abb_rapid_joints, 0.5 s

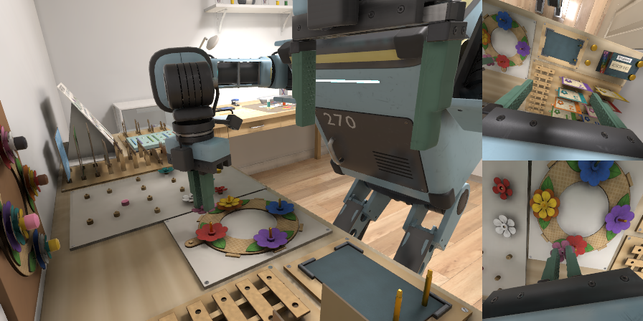R joints 125 14 -93 87 -86 88 -127, 522 -19 58, -1 0 -100, -34 94 0, 13. L joints 153 48 -99 100 -67 101 -128, 489 263 239, 0 0 -100, 0 100 0, 110. Torso joints 348. Base. Camera 713 424 298, -50 -80 -33, -83 55 -7
T_ROB_R: MoveAbsJ [125.0,14.1,-92.8,86.9,-85.8,88.4,-126.9], vmax, fine, tool0;
T_ROB_R: g_MoveTo 13.2;
T_ROB_L: MoveAbsJ [153.0,48.4,-99.1,99.8,-66.7,101.1,-128.0], vmax, fine, tool0;
T_ROB_L: g_MoveTo 110.0;
Set_torso [347.8];
Set_base [0.0,0.0,0.0];

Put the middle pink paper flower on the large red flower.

T_ROB_R: MoveAbsJ [124.3,9.4,-92.8,82.3,-86.5,88.1,-127.9], vmax, fine, tool0;
T_ROB_R: g_MoveTo 10.9;
Set_base [-0.1,-0.2,0.0];
